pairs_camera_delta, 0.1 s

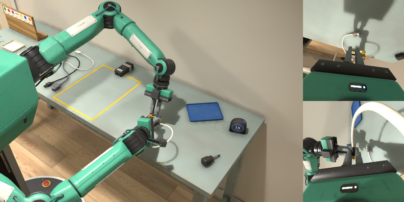R 18 89 1324, 41 -30 86, 6 95 31, 11. L 12 54 1390, -21 93 31, 90 31 -32, 11. Camera 1836, -1 -76 -65

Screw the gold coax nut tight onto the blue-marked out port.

R: position x=-1 y=-1 z=+0 rotation rx=+11.1 ry=-8.1 rz=+24.0 grip=-11 | L: position x=+0 y=+0 z=+0 rotation rx=+0.1 ry=+0.0 rz=-0.2 grip=-11
